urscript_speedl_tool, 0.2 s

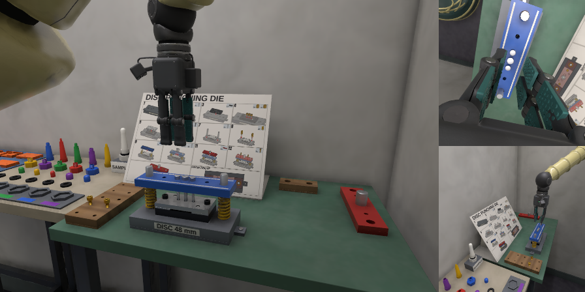R -86 112 543, 0 100 0, 29 0 96, 26. Base. Camera 1114, 0 24 97, 100 0 0

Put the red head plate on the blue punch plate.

speedl(in_tool([-0.001, 0.006, 0.001, 0.00, 0.00, 0.00]), a=5)
rq_move(195)
set_base([0.000, 0.000, 0.00])
